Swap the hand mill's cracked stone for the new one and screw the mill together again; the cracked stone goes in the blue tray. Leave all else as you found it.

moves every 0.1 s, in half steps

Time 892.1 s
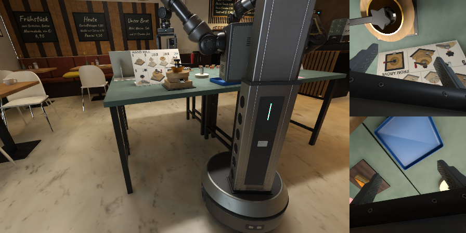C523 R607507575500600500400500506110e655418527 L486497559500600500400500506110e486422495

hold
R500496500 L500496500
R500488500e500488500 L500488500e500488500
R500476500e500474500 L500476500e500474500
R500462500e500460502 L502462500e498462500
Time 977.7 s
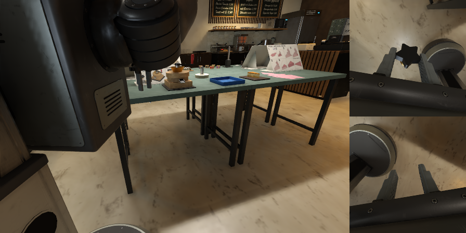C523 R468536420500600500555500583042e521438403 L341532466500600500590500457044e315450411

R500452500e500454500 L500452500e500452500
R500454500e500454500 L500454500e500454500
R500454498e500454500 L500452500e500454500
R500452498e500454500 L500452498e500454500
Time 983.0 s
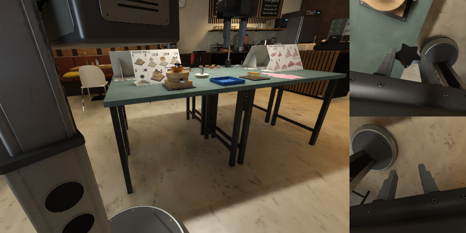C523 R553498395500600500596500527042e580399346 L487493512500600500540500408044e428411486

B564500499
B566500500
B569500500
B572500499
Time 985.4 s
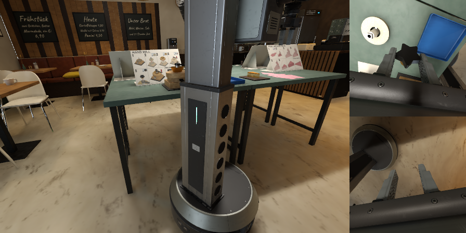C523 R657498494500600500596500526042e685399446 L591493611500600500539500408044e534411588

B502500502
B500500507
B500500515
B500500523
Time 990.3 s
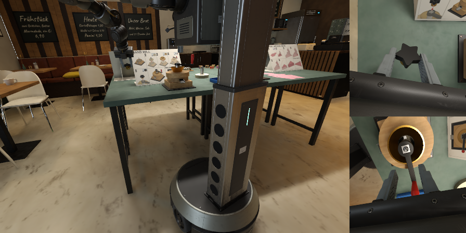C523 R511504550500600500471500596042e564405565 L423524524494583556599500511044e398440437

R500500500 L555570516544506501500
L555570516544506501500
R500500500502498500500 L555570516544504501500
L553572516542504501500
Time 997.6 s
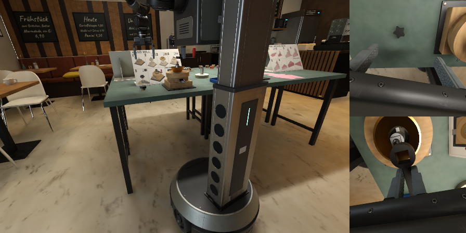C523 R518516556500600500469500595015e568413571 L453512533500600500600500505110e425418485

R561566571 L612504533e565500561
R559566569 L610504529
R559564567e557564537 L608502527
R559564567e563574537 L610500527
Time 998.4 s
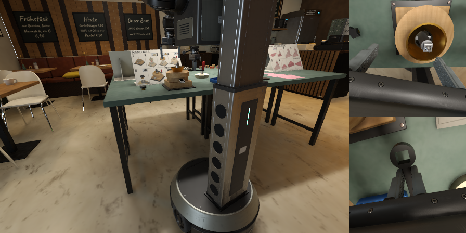C523 R540542585500600500470500595015e590437584 L496513546500600500600500505110e454419507

R557562565 L565500515
R546550554e534546505 L535500509
R533536539e528540502 L514500503
R516518521e518526501
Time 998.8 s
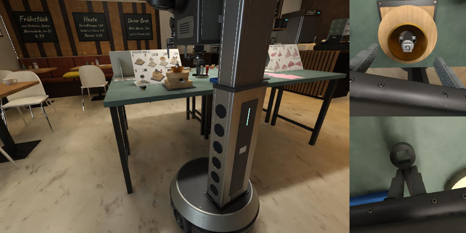C523 R550553596500600500470500595015e598447586 L505513549500600500600500505110e462420510

R506506506
L498498498
R500498498
hold
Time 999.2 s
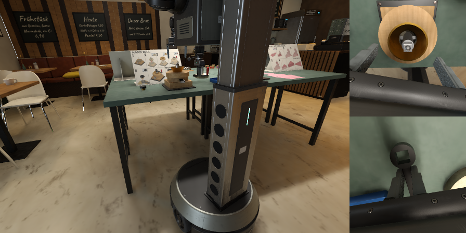C523 R551554597500600500470500595015e599448586 L505513548500600500600500505110e462420510

R500506500 L500510500
R500522500 L500528498
R500532498 L500548498
R500532498 L500562498
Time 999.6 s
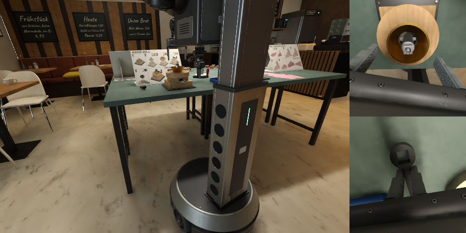C523 R551558597500600500470500595015e599451586 L505518548500600500600500505110e462424511

R500526500 L500562498
R500520500 L500554498
R500516498 L500542498
R500516498 L500532500
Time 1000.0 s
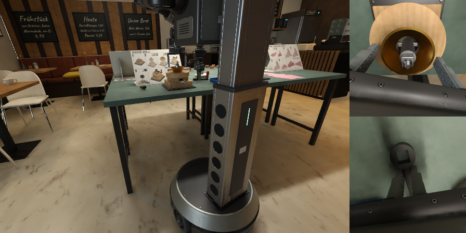C523 R551563596500600500470500595015e598454586 L505529548500600500600500505110e462432513

R500512500 L500522500
hold
L500504500
hold
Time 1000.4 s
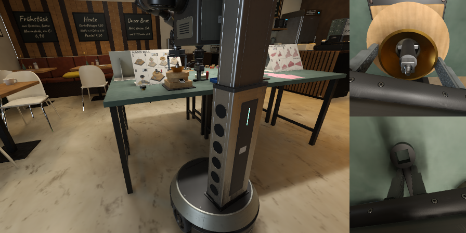C523 R551564596501600501470500596015e596455585 L505532548500600500600500505110e462434514

R500504500500498502527 L500500500500500500460
L500500500500500500460
L500500500500500500460
L498500500500500500490
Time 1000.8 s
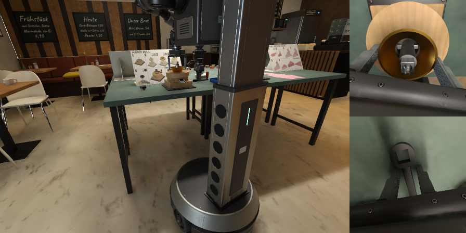C523 R551564597501600501470499595040e596455585 L505532548500600500600500505103e462434514

R500502496498500502500 L498500500500500500490
L498500500500500500490
R500502498
hold
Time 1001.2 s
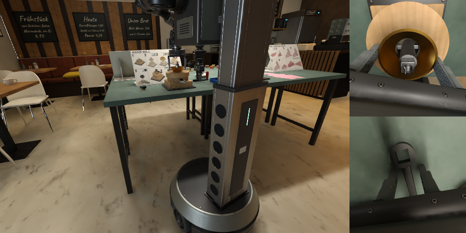C523 R551564596500600500470500595042e597456585 L505532548500600500600500505103e462434514

L500500500
R498502500
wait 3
L500476500
L500452500
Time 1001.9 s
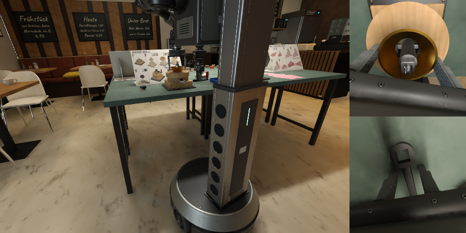C523 R551564596500600500470500595042e597456585 L505531548500600500600500505103e462433514

L500428500
R498498500 L500418500
R498478500 L500414500
R496454498500500500508 L500416500e503438482
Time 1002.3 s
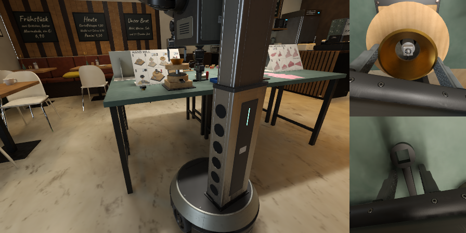C523 R550563597500600500470500595042e597455585 L505516548500600500600500505103e461423511

R489428487500498500500 L500416500e506438480
R478418474500494500500 L496418494e500442478
R459420457500490500500 L468434479e470454470
R442430441500486500500 L435454461e437466459
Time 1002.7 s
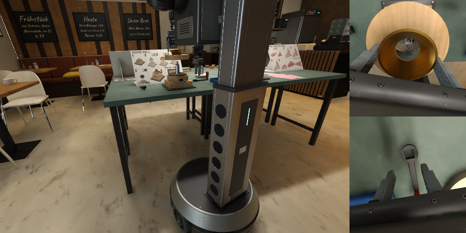C523 R547548592499600500467500594050e597445586 L503501547500600500600500505103e460412506

R431438430500484498500 L408480449e414480451
R427442428500484498500 L398498444e410492449
R429444428500484498500 L396508442e408500445
R433446429500484500500 L400508440e411504439
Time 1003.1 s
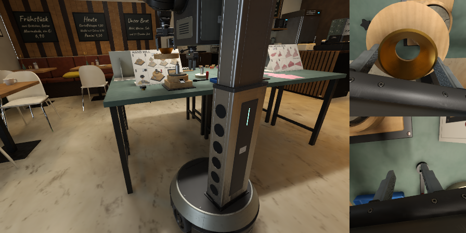C523 R533537578500600501456500590050e586437583 L484500536500600500600500505103e442410496

R433446429500484500500 L402506440e415504435
R431444428498482500500 L402508440e419506431
R431444428498482500500 L400508442e424506426
R431446428500484500500 L398508442e430508422
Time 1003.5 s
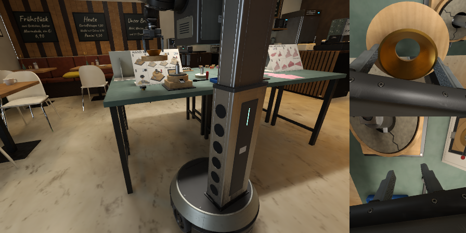C523 R520526564500600500446500584050e573430579 L465502524500600500600500505103e425411482

R431446430500484500500 L400506442e432510416
R433446432500484500500 L404506442e438510417
R446456444500486500500 L422504452e453510430
R459466457500490500500 L443502465e470508449
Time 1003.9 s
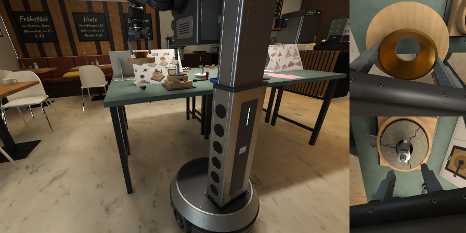C523 R507516551500600501438500578050e560423571 L446504513500600500600500505103e413413466

R482482476 L469500482e486504473
hold
L502496502
R502500502
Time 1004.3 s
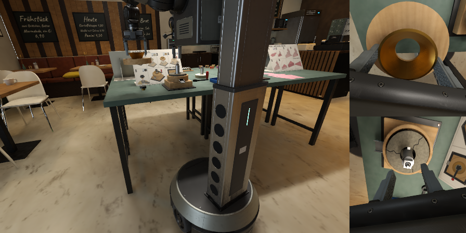C523 R505513548500600501436500577050e557421569 L442504511500600500600500505103e411414462

hold
R500510500
R500530500
R502552502
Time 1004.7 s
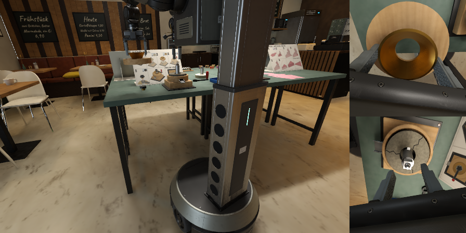C523 R504516548500600501436500577050e557423569 L442504511500600500600500505103e411414462

R502568502
R502568500
R502560498
R502546498
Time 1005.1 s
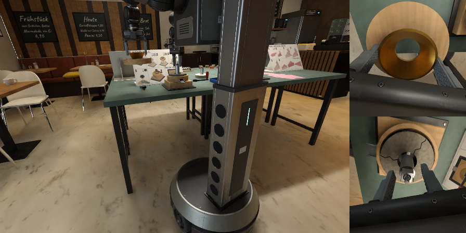C523 R505528548501600500436500577050e554432570 L442504511500600500600500505103e411414462

R502538498
R500524500
hold
R502502500
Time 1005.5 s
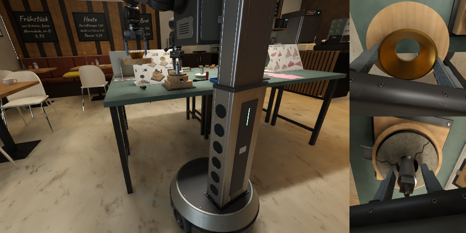C523 R505534548500600500436500577050e553436571 L442504511500600500600500505103e411414462

R502500498
R502500498500500500460
R500500500500500500460
R500500500500500500460
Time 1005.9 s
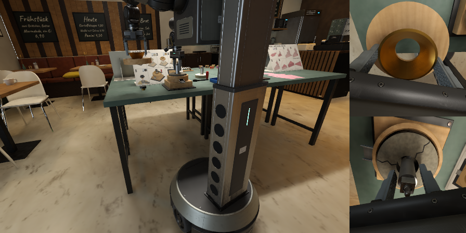C523 R505534548500600501436500577038e553436571 L442504511500600500600500505103e411414462

R502500500500500500462
hold
hold
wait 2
R500474500
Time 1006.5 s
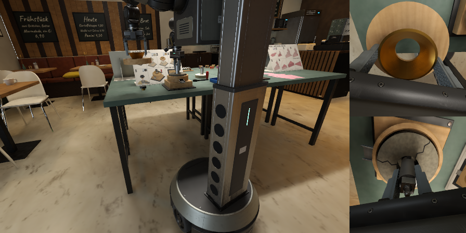C523 R505534548500600500436500577028e553436571 L442504511500600500600500505103e411414462

R500448500
R500420500
R500406500
R500402500e519426491
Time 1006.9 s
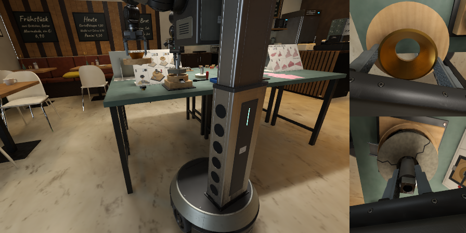C523 R505523548501600500436501577028e556429570 L442504511500600500600500505103e411414462

R500396500e519424487
R500398502e517430485
R504402502e523432486
R524416504e537426487
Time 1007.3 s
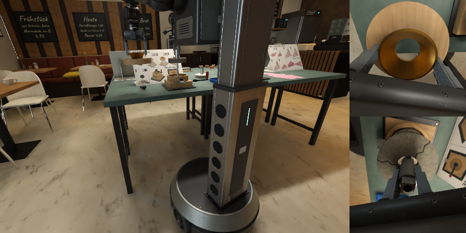C523 R505506548501600500436500577028e559416568 L442504511500600500600500505103e411414462

R550434508e556432496
R583470515e577462516
R605504520e590494533
R615528523e597514542
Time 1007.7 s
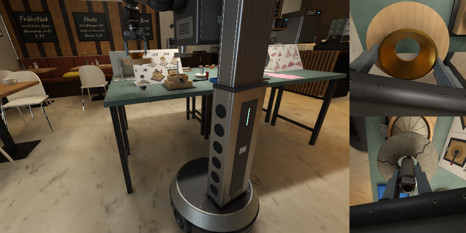C523 R518500551500600501436499577028e573408571 L442504511500600500600500505103e411414462

R615536523498500500500e595522538
R611538521e598528534
R609540519e592530525
R607540519e595534522 L500496494
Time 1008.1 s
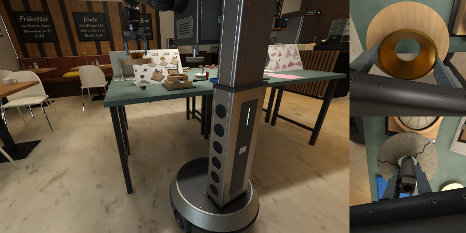C523 R540509557500600500436500577028e592414579 L442504511500600500600500505103e411414462

R609540521e599534516
R613542521e606540510 L502496498
R611542521e608546505 L502496500
R611542521
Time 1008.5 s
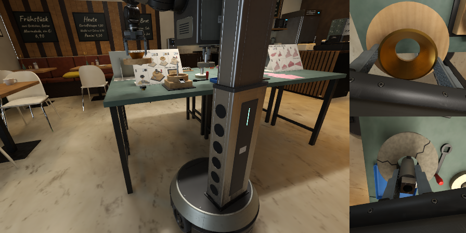C523 R562519561500600500436500577028e612423582 L442504511500600500600500505103e411414462

R609540521
R611542519
R609542519
R609542519
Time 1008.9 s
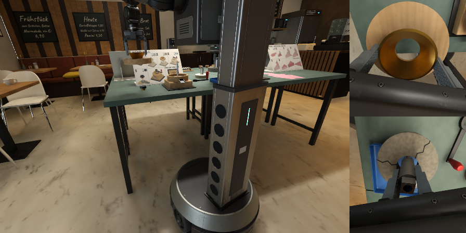C523 R583529566500600500436500577028e636434579 L442504511500600500600500505103e411414462

R603538518
R587530515
R565520511e565518461
R536506505e536506477
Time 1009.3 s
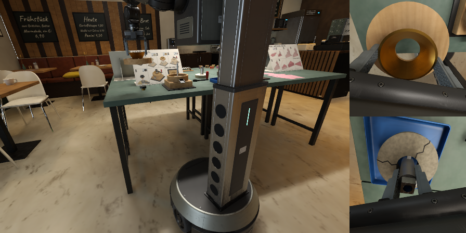C523 R601537570500600500436500577028e655442570 L443504511500600500600500505103e411414462

Re513496491
hold
hold
hold
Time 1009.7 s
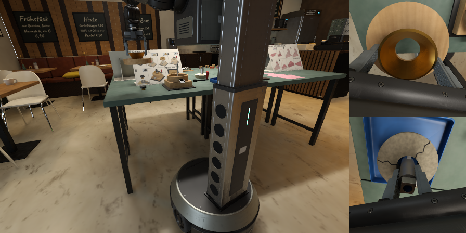C523 R602538570500600500436500577028e657442569 L442504511500600500600500505103e411414462

R500492498
hold
hold
R498492498
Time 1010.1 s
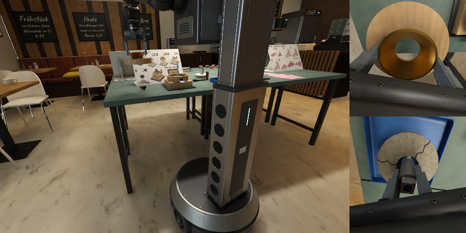C523 R603538570500600500436500577028e657442569 L442504511500600500600500505103e411414462

hold
hold
hold
R508514499
R512536501
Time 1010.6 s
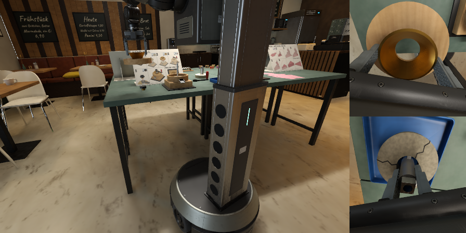C523 R603539571500600500436500577028e657443569 L442504511500600500600500505103e411414462

R512546499e502540500
R506540498e502532500
R502530498e502524500
R500524498500500500522e500518502
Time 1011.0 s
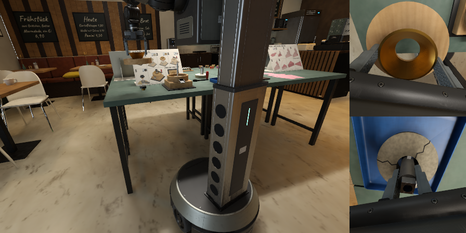C523 R604549571500600500436500577028e657449569 L442504511500600500600500505103e411414462

R498512498
hold
hold
hold
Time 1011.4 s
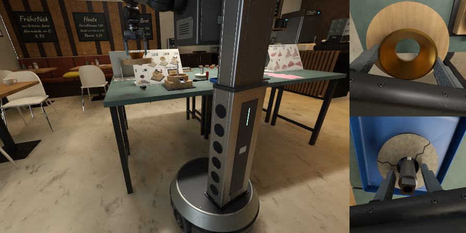C523 R604551571500600500436500577050e656451570 L442504511500600500600500505103e411414462

hold
hold
hold
R500474498
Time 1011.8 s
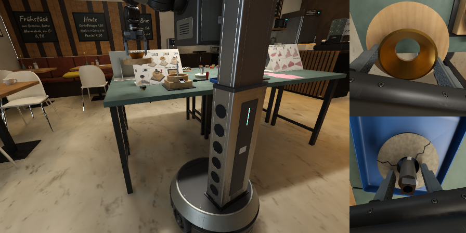C523 R604551571500600500436500577050e656451570 L442504511500600500600500505103e411414462

R500448498
R500422500
R500414500
R493410513500504500500
